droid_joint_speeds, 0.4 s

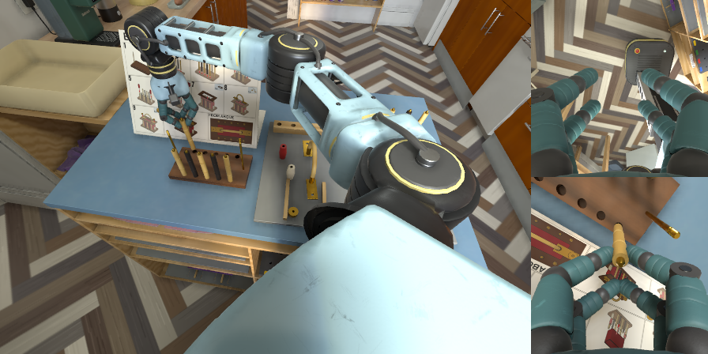R joints 86 38 -83 59 -95 92 137, 598 -304 135, -1 0 -100, 45 89 0, 7, tips 18 -11 130, 19 12 130, -19 5 127, -19 -5 127. L joints 155 67 -118 116 -54 109 -41, 342 279 370, 0 0 -100, 0 -100 0, 40, tips 19 28 131, 19 -28 131, -19 -28 131, -19 28 131. Torso joints 755. Base. Head -51 54. Camera 100 -57 565, 37 -45 -81, -77 -63 0

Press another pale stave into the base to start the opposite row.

[-0.03, 0.06, 0.02, 0.06, 0.01, -0.06, 0.00, 1.00, 0.000, 0.000, 0.000, 0.000, 0.000, 0.000, 0.000, 0.000, 0.000, 0.000, 0.000, 0.000, 0.00, 0.00, 0.00, 0.00, 0.00, 0.00, 0.00, 0.64, 0.000, 0.000, 0.000, 0.000, 0.000, 0.000, 0.000, 0.000, 0.000, 0.000, 0.000, 0.000, 0.000, 0.000, 0.000, 0.000, 0.00, 0.00]
